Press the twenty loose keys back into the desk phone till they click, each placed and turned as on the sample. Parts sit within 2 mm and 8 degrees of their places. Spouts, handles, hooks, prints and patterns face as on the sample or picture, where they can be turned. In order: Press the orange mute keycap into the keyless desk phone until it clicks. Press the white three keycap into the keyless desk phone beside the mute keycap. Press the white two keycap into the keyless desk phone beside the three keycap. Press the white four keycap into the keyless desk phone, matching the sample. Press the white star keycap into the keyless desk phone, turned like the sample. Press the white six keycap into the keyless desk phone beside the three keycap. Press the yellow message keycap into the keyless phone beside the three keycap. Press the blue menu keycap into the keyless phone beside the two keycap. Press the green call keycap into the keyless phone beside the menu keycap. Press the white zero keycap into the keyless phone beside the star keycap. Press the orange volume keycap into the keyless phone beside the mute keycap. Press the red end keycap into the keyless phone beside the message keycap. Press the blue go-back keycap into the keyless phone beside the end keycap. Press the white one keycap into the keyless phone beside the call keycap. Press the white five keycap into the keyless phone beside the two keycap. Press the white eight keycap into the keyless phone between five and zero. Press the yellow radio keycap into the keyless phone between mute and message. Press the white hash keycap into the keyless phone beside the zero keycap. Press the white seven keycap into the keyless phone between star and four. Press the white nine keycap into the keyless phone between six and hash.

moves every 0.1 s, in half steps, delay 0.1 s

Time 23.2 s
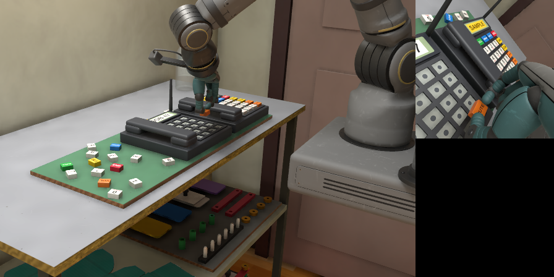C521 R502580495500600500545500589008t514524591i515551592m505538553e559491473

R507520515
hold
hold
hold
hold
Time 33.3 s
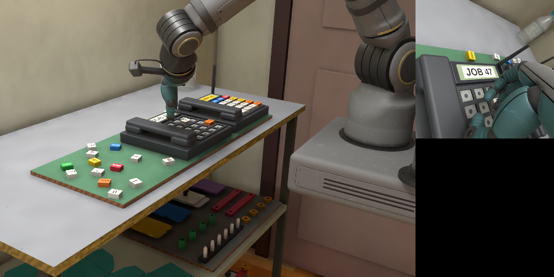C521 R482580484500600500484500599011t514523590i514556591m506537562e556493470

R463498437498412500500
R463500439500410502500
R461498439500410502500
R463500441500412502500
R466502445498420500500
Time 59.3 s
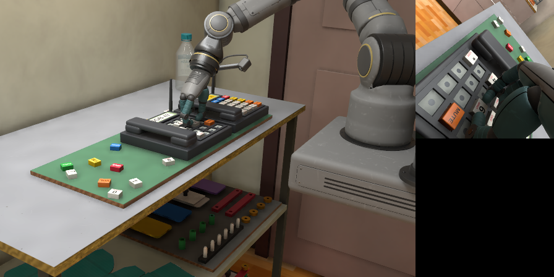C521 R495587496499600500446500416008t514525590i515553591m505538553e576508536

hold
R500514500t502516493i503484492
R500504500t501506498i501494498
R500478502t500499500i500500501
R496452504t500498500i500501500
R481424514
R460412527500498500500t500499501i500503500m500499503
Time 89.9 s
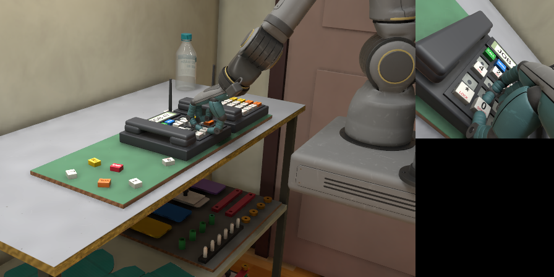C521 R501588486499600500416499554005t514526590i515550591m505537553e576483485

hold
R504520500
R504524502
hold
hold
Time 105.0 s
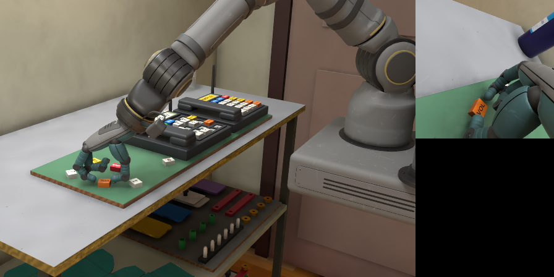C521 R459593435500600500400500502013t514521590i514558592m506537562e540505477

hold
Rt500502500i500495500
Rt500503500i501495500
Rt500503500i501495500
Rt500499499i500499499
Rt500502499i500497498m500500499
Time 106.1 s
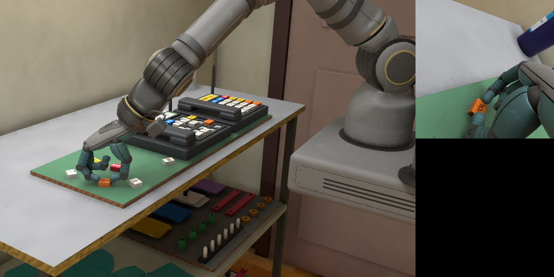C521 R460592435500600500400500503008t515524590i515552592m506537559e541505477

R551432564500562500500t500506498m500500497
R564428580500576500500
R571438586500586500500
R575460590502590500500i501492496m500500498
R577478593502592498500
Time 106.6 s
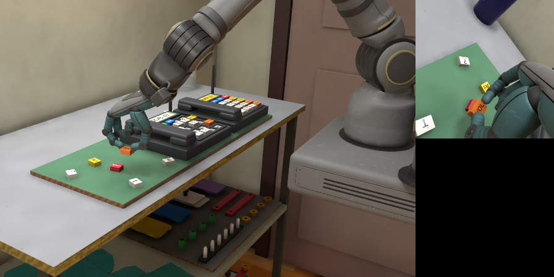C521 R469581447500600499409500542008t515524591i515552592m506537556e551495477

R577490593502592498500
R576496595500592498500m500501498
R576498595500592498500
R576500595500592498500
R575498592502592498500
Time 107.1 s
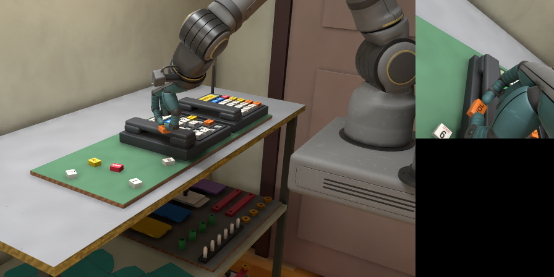C521 R484578466500600499452501588008t515524591i515551592m506538553e558491478

R577500593502592498500
R575498592502594498500
R575504592500592498500
R573510590500590498500
R564520578500578498500
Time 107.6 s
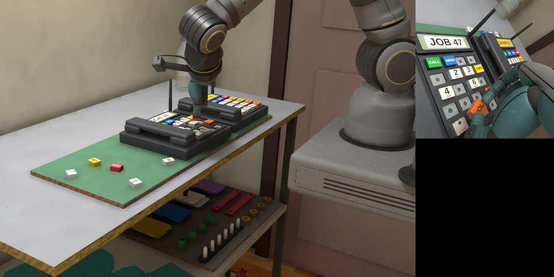C521 R499578484500600500514500599008t515524591i515551592m506538553e560489481

R551532560500560498500
R533536541500538500500e483508517
R518532522500520500500
R507522511
hold
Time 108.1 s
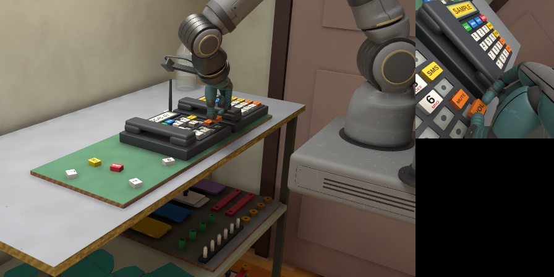C521 R508584496500600500551500586008t515524591i515551592m506538553e559490484

hold
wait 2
R500500502500498500500t501512494i502489494m500499501
R500502500500496500500t502518490i504483489
R500506500t502520488i504481487
R500508500500496500500t502521488
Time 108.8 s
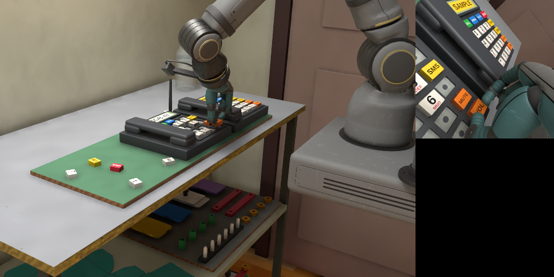C521 R509586496500600500552500586008t515524591i515551592m506537553e558490485

R500514502m500501499
R500520502
R500524502
R500526502
R500526504
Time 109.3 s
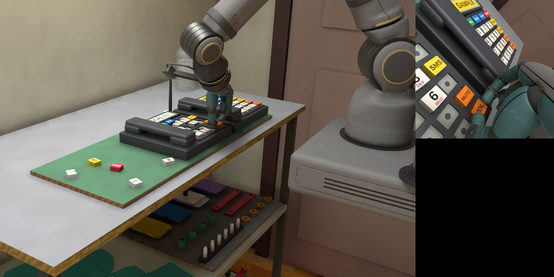C521 R509587496500600500550500586008t514525591i516552592m506538553e557490484

R500524504
hold
hold
hold
hold
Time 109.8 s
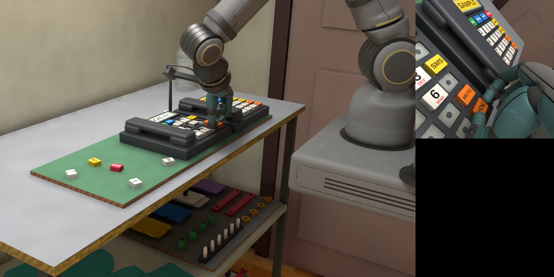C521 R509587496499600500550500586008t514525589i516553591m506538553e557491484

hold
hold
hold
hold
hold
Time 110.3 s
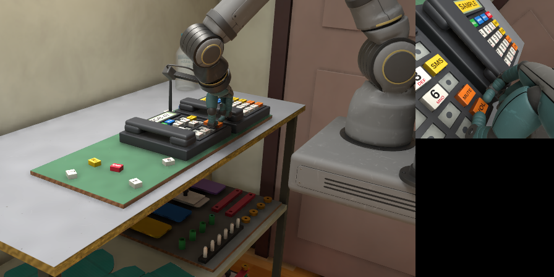C521 R509587496499600500550500586008t514525589i516553591m506538553e557491484

hold
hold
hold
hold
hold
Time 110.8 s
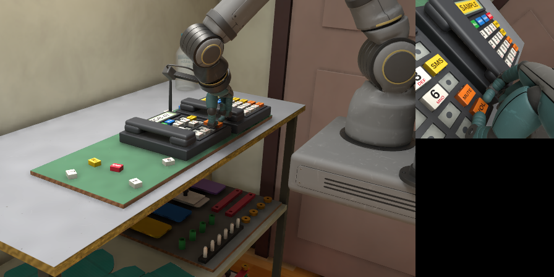C521 R509587496499600500550500586008t514525589i516553591m506538553e557491484

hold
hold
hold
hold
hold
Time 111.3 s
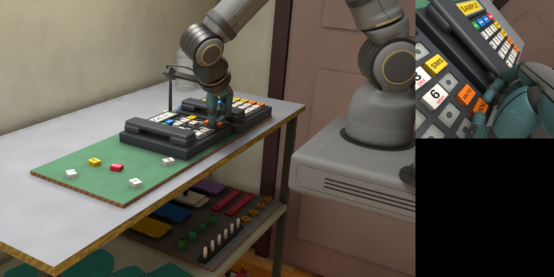C521 R509587496499600500550500586008t514525589i516553591m506538553e557491484

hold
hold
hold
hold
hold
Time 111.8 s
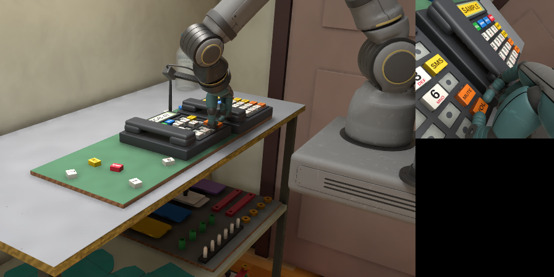C521 R509587496499600500550500586008t514525589i516553591m506538553e557491484

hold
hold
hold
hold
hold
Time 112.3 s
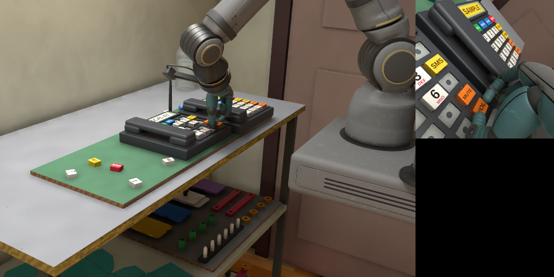C521 R509587496499600500550500586008t514525589i516553591m506538553e557491484

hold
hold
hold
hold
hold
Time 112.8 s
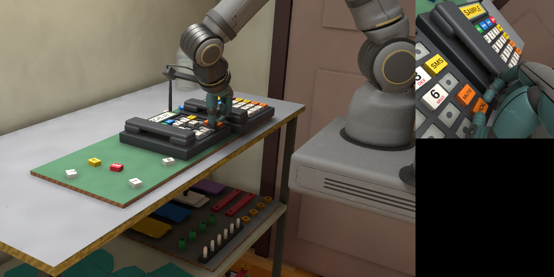C521 R509587496499600500550500586008t514525589i516553591m506538553e557491484

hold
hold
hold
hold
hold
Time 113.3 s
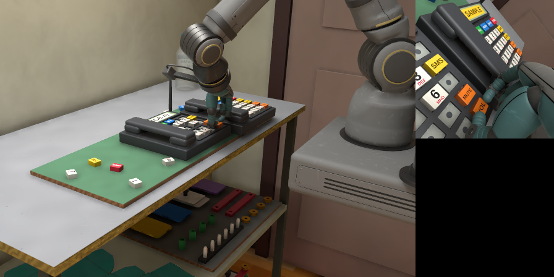C521 R509587496499600500550500586008t514525589i516553591m506538553e557491484

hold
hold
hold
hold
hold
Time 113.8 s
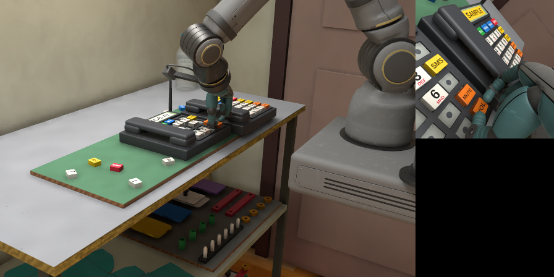C521 R509587496499600500550500586008t514525589i516553591m506538553e557491484

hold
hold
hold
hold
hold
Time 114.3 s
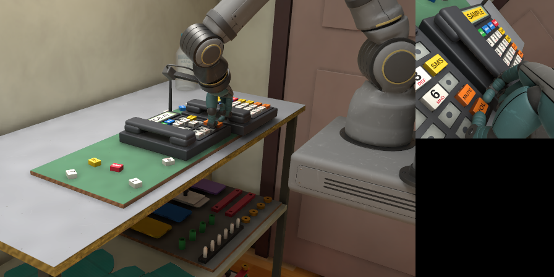C521 R509587496499600500550500586008t514525589i516553591m506538553e557491484

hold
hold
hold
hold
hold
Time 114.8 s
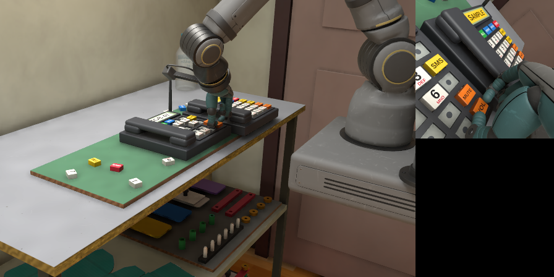C521 R509587496499600500550500586008t514525589i516553591m506538553e557491484

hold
R500514502t501510496i501489495
R500504502t499500500i500499500
R500484502t500499500i500501500
R498462498500496498500t500498500
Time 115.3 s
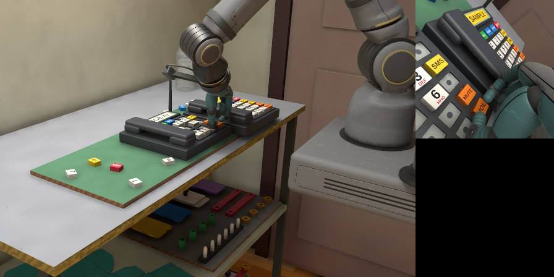C521 R508587496500600500550500586008t514525589i515553591m506538553e557491484

R485452487500484500500t500497500i500502500
R468458471500466500500i499503500m500499504
R446476451500442500500t500499501m500498506
R427488434500422500500i499502501m500498506
R416496421500410500500m500500506
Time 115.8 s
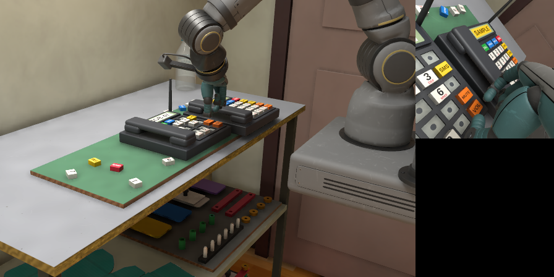C521 R504581492500600500536500593012t514522590i515556591m506537556e560489483

R411500414500402500500
R409500412500400500500
R409500410498398502500
R407500412498398502500m499500501
R409500410498398502500
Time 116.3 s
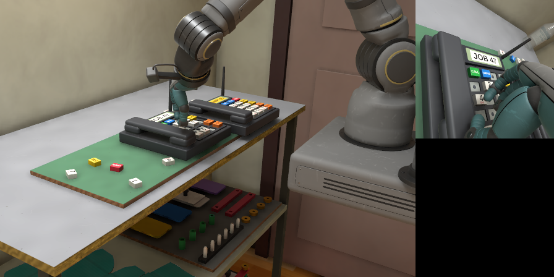C521 R487580475501600500471500596012t514522590i514557592m506537561e556491479

R407500412500398502500
R409500414500400502500
R416504421500410502500
R429510434498422502500
R450526454498446502500
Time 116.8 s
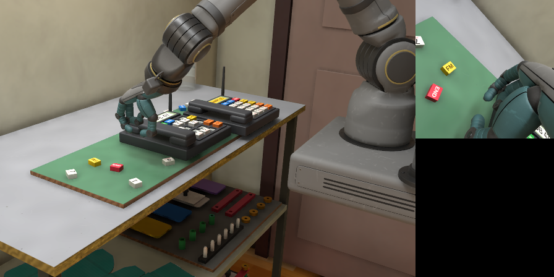C521 R468580457501600501417500555012t514522590i514557592m505537562e551495479

R470542475498468502500e467526505
R487556489498484502500
R494560498
R500548502
R500532502
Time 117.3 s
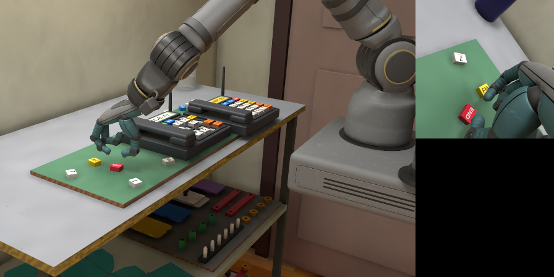C521 R462589451500600500406500533012t514522590i514557592m505537562e545500479

R500516502500500500500
hold
hold
hold
hold
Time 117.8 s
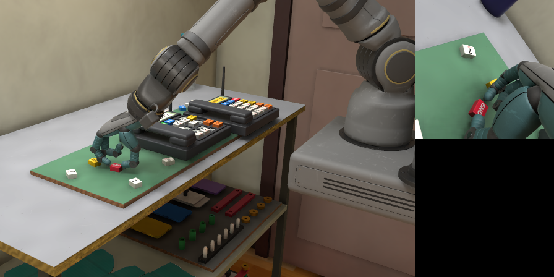C521 R462593451500600500405500532012t514522590i514557592m505537562e543501478

Rt501505500i501495500
hold
Ri501495500
Rt500499500i500498499
Rt500500499i500497498
R502500502t500502498i500496497m501500498
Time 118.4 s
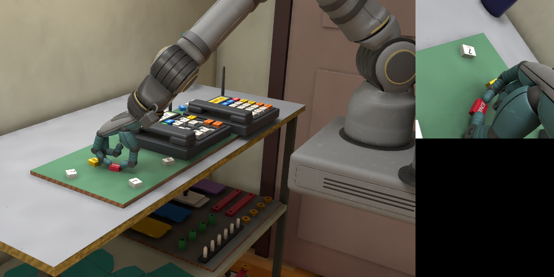C521 R462593451500600500405500533008t514525591i515553592m505537562e543501478

R502496502i500497498m501500497
R502488504t501504499i501496499
R507470517500490500500m500500497
R517448538500476500500t501505498i501495498
R531434563500458500500t501506498i501494498m500500497
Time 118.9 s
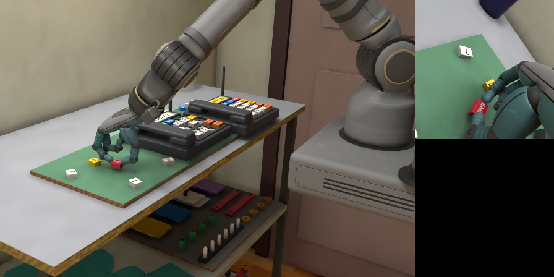C521 R462590452500600500405500530008t515524591i515552591m506537558e544500479

R541434584500444500500
R546440596500436500500
R548456602500430500500t500507497m500500498
R549472606500428500500e562492622
R549482608500426500500e556516643
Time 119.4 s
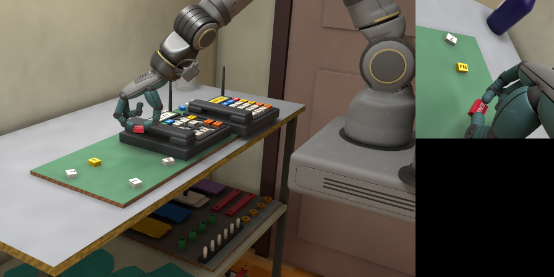C521 R471579469501600500400501490008t515524591i515552592m506537555e558490493

R554488619498420500500m500500498e560548676
R560490629498410502500e568588698
R563494640496404504500e572618693
R563504640496404504500
R553522617496420504500
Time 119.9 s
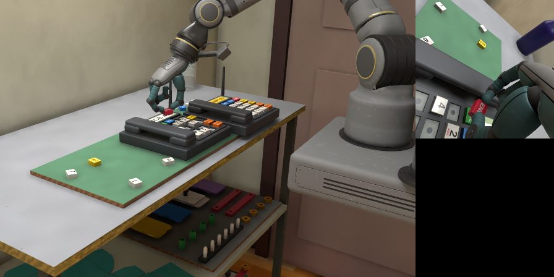C521 R482579493501600501422502437007t514524591i515552592m506537553e569500527

R541538588496440502500
R526540552498464500500
R514532527
hold
hold
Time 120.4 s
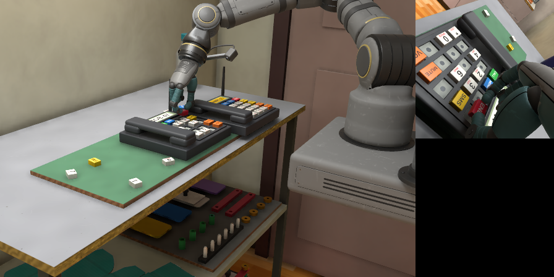C521 R489585508500600500448500415007t514524591i515552592m506537553e575518542

R500502500
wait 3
R500500500500502500500
R500502500500504500500t502512494i502489494m500501500
R500506500t502518490i503484490m500501501
R500510500500504500500t503520489i503482489m500501500
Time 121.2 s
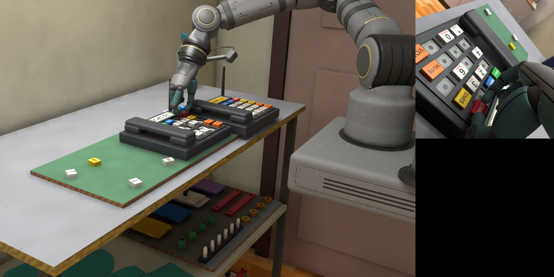C521 R489585508500600500447500415007t514524591i515552592m506537553e575518542

R500516500t503521488i503481488
R500520500
R500522500
R500526500t503520489
R500526500
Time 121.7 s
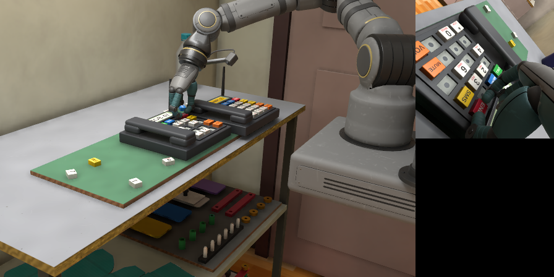C521 R489587508500600500445500416008t514525590i515552592m506538553e574518542

hold
hold
hold
hold
hold
hold
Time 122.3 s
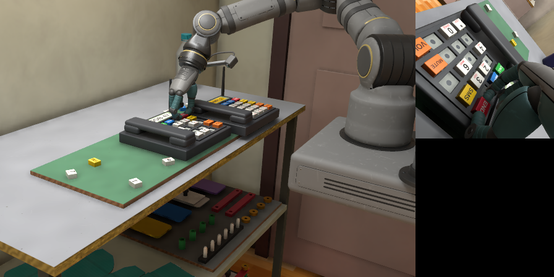C521 R488588507499600500446500416008t515525590i516553591m506538553e574519543

hold
R500510502
R500504502
R500500502
R500496502
hold
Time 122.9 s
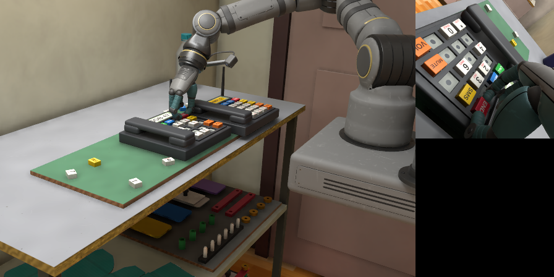C521 R488588507500600500446500416008t515525590i516552592m506538553e574519542

hold
hold
R500498502t501516492i503485491
Rt500506498i501494498
Rt500499500i501500500
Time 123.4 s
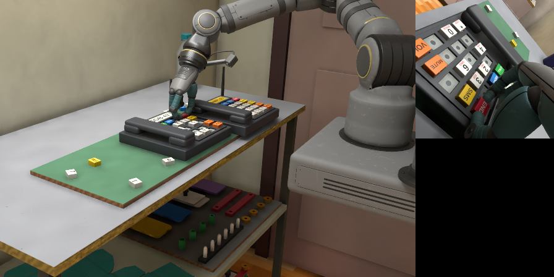C521 R489588507500600500446500416008t515525591i515552592m506538553e574518542

Ri501501500
Rt500497500i500502499
Rt500497500i500503500
Rt500497501i500503500
Rt500499500
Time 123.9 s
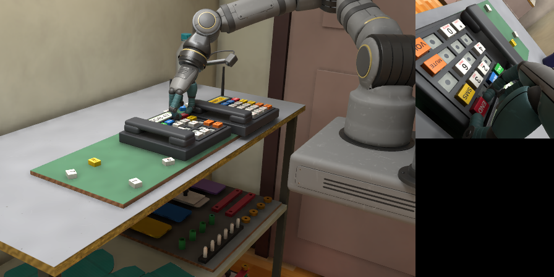C521 R488587508500600500446500416012t515522591i515555592m506538553e574518542

Rt499501500i499502500m500499504
R500498500i499501499m500499506
R500494500i499500499m500499506
R500488500m500500505
R500484502
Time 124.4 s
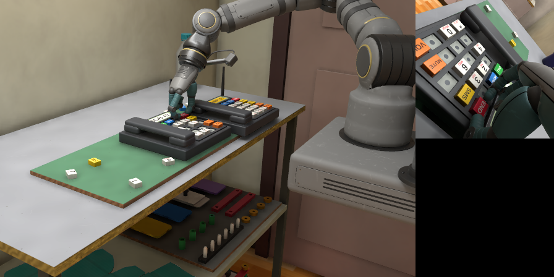C521 R488587508500600500446500416012t515522591i514557592m506537559e574518542

Rm500500503
hold
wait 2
Rt500503500i500497500
R500504500t500505500i500495500
R500506500
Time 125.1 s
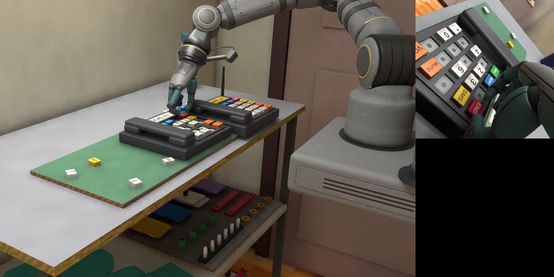C521 R488585508500600500446500416011t514523591i514556592m506537563e575517542

R500510500i501495500
R500514500i501495500
R500518502t500501500i500499500
R500522502t500502500i500501500
R502526502
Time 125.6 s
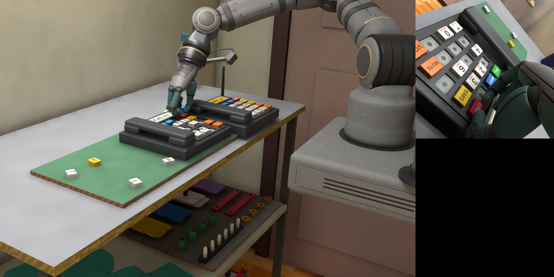C521 R488586507500600500446500416005t515527590i515551591m506537563e574518542

R500526502t500503501
hold
hold
R500518500
hold
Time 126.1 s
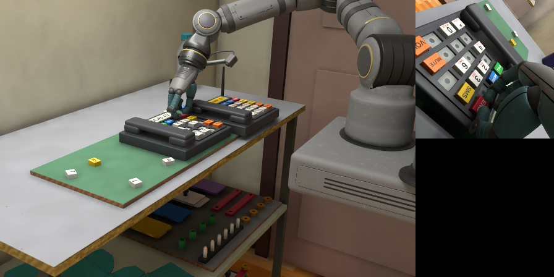C521 R488588508499600500446500416001t514532586i515554592m506537563e574518542

Rt501494504
R500518500t501496504i500496499m500500498
R502522500t502498503i501494498m500500497
R502524500i501494497
Rt501500503m500500497
R502522502m500500497
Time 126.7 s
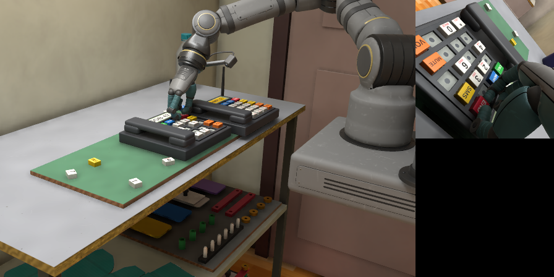C521 R488588508499600501446500416000t514533584i515552591m506537560e574518542

Rt501498505
Rm500500497
hold
hold
R504522502m500500498
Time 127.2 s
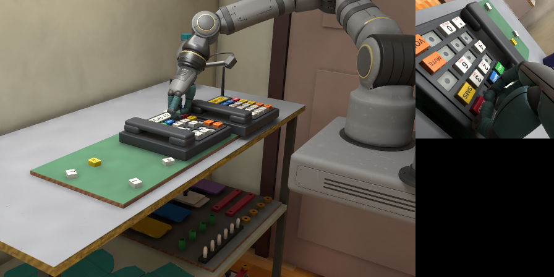C521 R488588507500600500446500416000t514536582i515551590m506537556e573519542

R504526502
hold
Rm500501498
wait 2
R504528504
R504530504
hold
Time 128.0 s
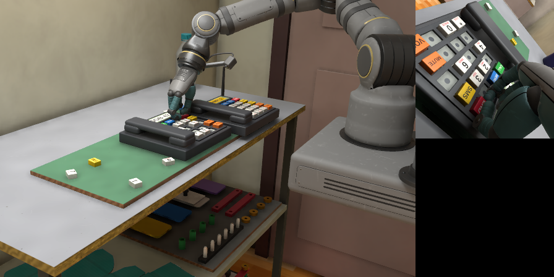C521 R488589507499600500446500416000t514536581i515551589m506538553e573519542

hold
R504498504
R503468506t501494507i500498501m500499502
R503440510498502498500t500490508i499502502m500498506e518484497
R503416516496504498500t499488506i499505501m500499506
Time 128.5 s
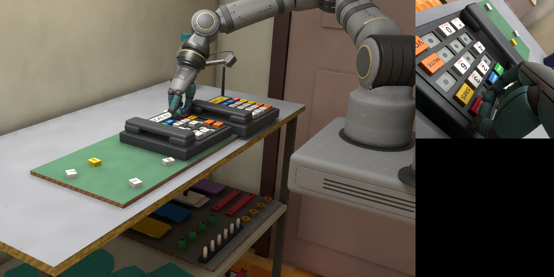C521 R488587508500600501446501416000t515533587i515551591m506537553e574518542

R499408532494512496500t499491503i499506501m500500505
R498412552493518491500m499501505
R496422570489526487500
R495436582487530485500
R497466588485532485500m500500501
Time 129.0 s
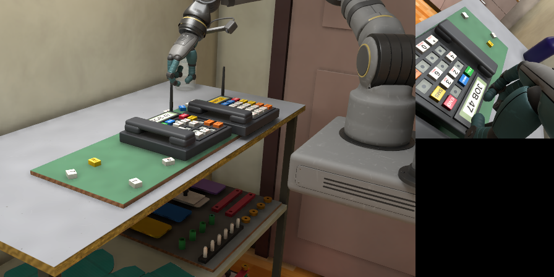C521 R488570516505600496437500423011t514523591i514557592m505537562e577514541

R497496590485532485500
R497530590485532485500
R495554590485532487500
R491570582487528489500
R490578571489526491500
